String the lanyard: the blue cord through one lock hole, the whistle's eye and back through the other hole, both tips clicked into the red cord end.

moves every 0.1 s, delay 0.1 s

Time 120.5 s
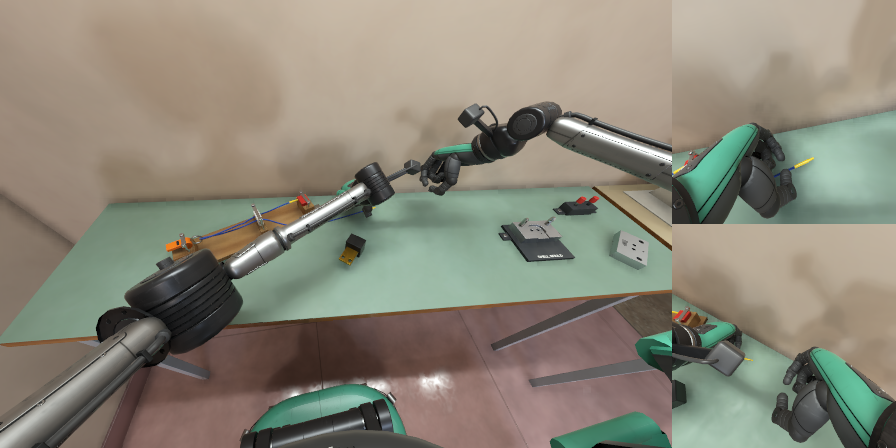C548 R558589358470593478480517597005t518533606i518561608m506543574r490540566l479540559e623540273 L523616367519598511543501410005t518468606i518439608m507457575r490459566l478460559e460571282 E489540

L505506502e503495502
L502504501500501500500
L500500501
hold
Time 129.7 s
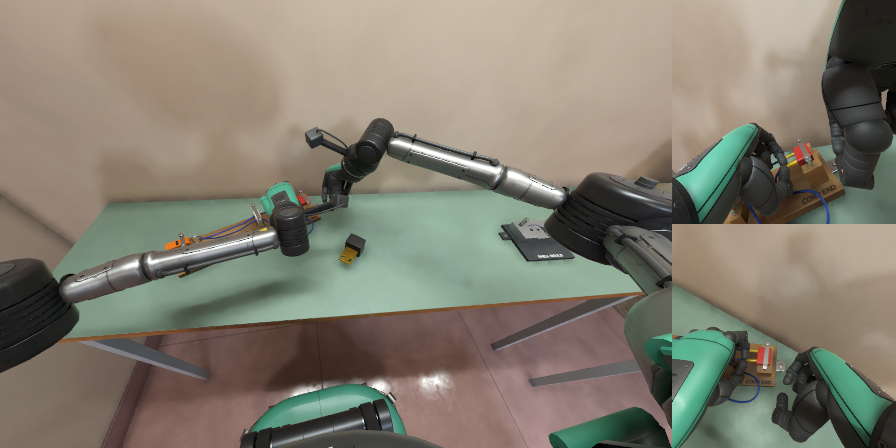C548 R497601355471591470480525595005t518533606i518561608m506543574r490540566l479540559e591554303 L476606358499587549548544424000t517462607i519448609m507455563r490457556l478458551e413568274 E489540

Lt501505500i499491499m499502509r500504507l500502504
Lt500507501i499490501m500501508r500502506l500501502
Li499494501m500501504r500500504l500500502
Lt500502500m500500502r500500502
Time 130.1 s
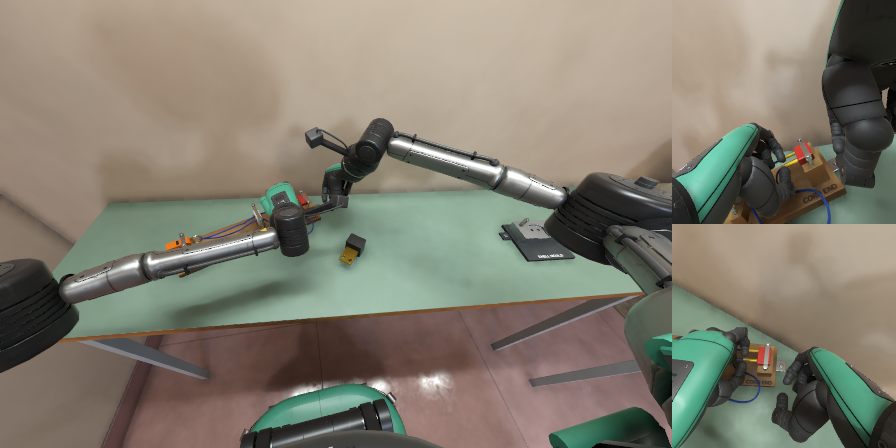C548 R497601355471591470480525595005t518533606i518561608m506543574r490540566l479540559e591554303 L476607358498587549548544424000t518464606i519442607m506457571r490461563l478461556e413568274 E489540

L500499500r500500501
R502498500 L500497499l500500502e499496501
R505496502 L500495497e498495501
R509493502501500501500 L499489494m500500501
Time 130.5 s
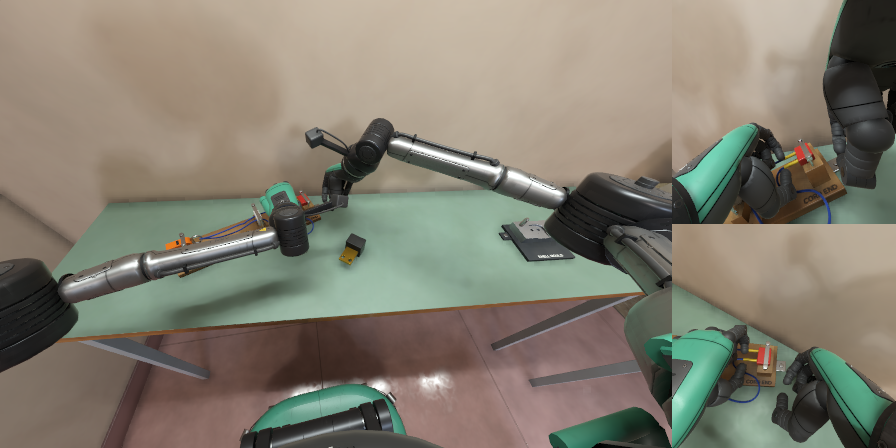C548 R498601355471591470480525595005t518533606i518561608m506543574r490540566l479540559e591554303 L476606358498587549548544424005t518468606i518438607m506457574r490460566l478461558e413567275 E489540

R513490501503500501500 L498482491
R516485499506501501500 L496475484500499499500l501500500
R518481497509500502500 L491471476499497498500
R519479495511500503500 L488471469498494497500e485491494
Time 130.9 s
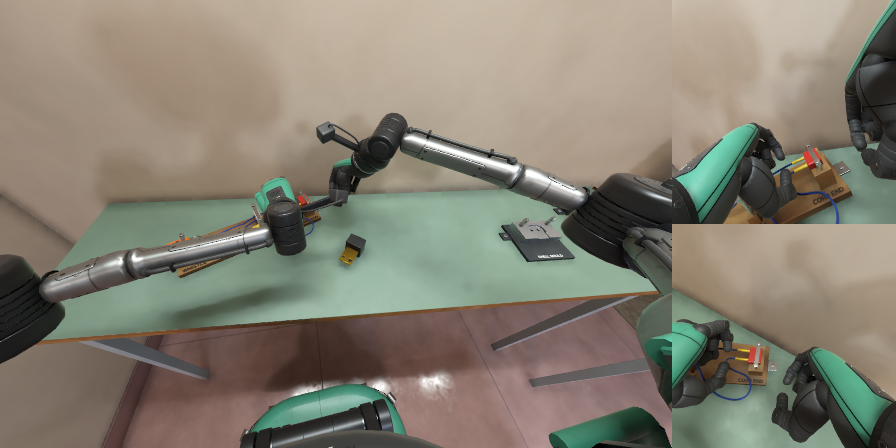C548 R502598355471592473480522596005t518533606i518561608m506543574r490540566l479540559e596552300 L475601355499587549548544424005t518468606i518438607m506457574r490460566l478461559e410565274 E489540

R519479494511500503500 L486474464497492496500e486493493
R516481495510500502500 L487479466497492495500e489497493
R512485497508500501500 L490484473498493496500e492499494
R508491498505500501500 L494491483499495498500
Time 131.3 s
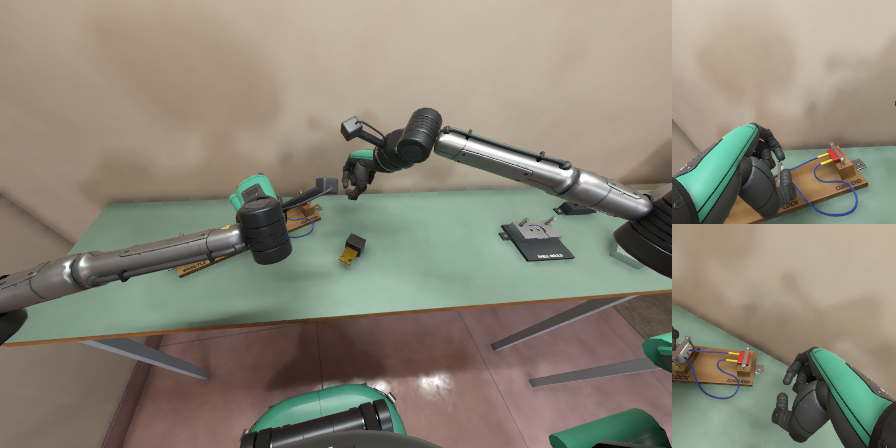C548 R510588354466594490480504598005t518533606i518561608m506543574r490540566l479540559e607549293 L469588340500588547558538428005t518468606i518438607m506457574r490460566l479461559e404562271 E489540

L497496493
hold
hold
hold
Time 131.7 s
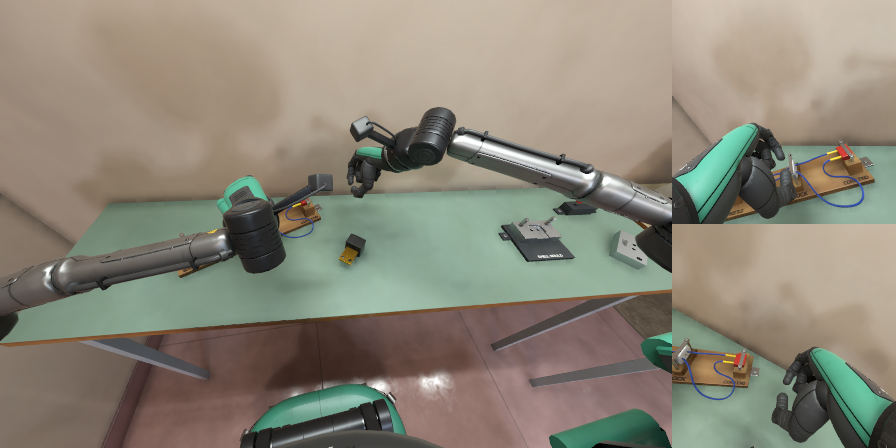C548 R512586354466594494480499598005t518533606i518561608m506543574r490540566l479540559e609548291 L468586335499589546562536430005t518468606i518438607m506457574r490460566l479461559e403562270 E489540

R500499500
hold
hold
hold
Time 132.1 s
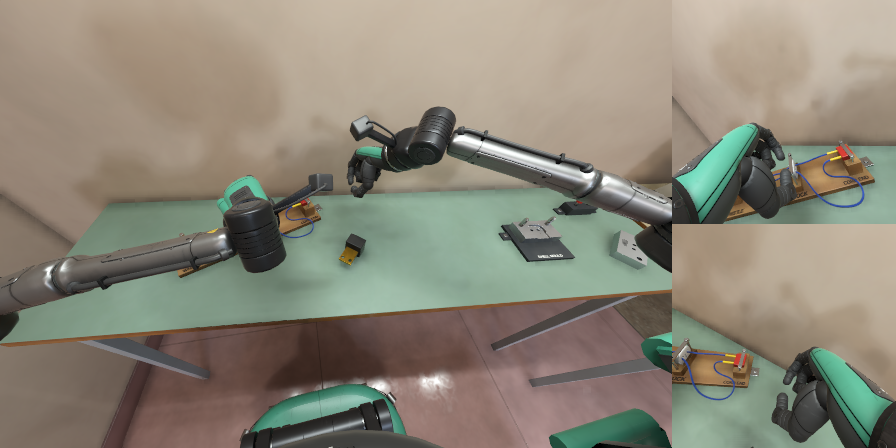C548 R512586354466594494480499598005t518533606i518561608m506543574r490540566l479540559e609548291 L468586335499589546562536430005t518468606i518438607m506457574r490460566l479461559e403562270 E489540

hold
hold
hold
hold
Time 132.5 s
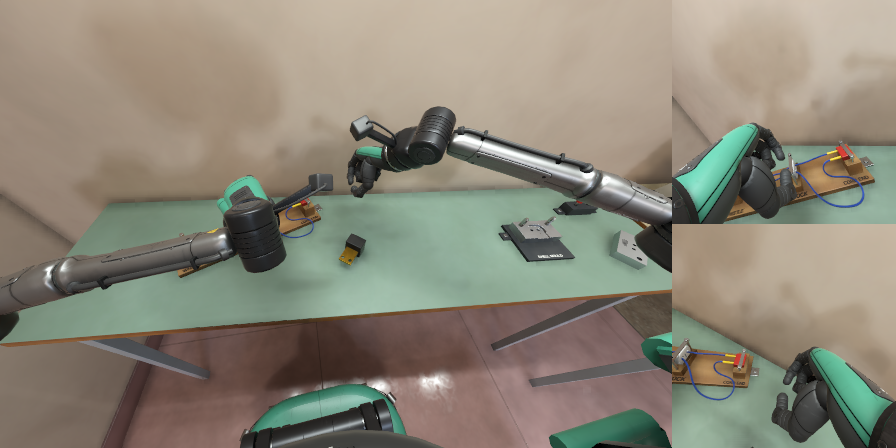C548 R512586354466594494480499598005t518533606i518561608m506543574r490540566l479540559e609548291 L468586335499589546562536430005t518468606i518438607m506457574r490460566l479461559e403562270 E489540

done
